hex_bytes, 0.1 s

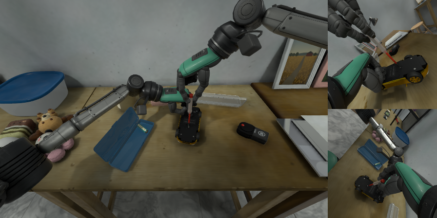R 74 253 334, 6 100 -2, -98 6 17, 2, tips 14 38 124, 24 56 125, 6 53 125, -10 43 56, -22 41 51. L 87 369 388, 49 87 3, -87 49 -2, 0, tips 21 -44 80, 17 -47 124, 6 -43 74, -10 -40 66, -23 -39 60. Base. Head 5 25. Camera 420, -1 66 75, 100 2 0

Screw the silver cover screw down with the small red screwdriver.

80F7EF7FE7E97EC833FFF800800800800800800800800800800800800800800800800800800800800800FFF800800800800800800800800800800800800800800800800800800800800
